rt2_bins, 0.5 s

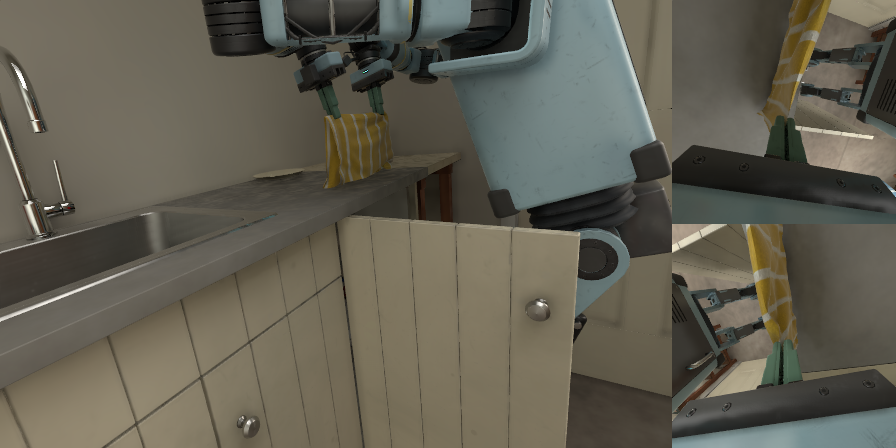R 369 -76 1092, -19 12 -98, 98 -8 -20, 2. L 385 121 1094, -20 -13 -97, -98 7 19, 2. Base. Camera -94 836 1064, 56 -78 -26, -83 -55 -12

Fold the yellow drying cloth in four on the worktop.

0 69 130 127 129 144 132 255 66 130 126 130 142 132 255 128 128 128
